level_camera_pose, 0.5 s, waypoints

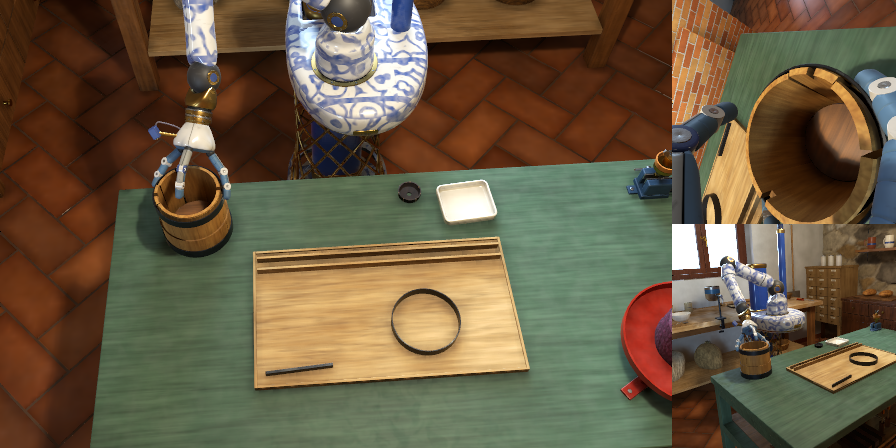R -325 1287 919, -16 61 -78, 9 79 60, 136, tips 0 -58 149, 82 25 141, -81 26 142. Base. Camera 1442, 0 84 54, 100 0 0
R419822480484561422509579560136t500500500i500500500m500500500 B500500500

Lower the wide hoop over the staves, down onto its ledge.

R419821480483561423506579561122i454495507m547494507
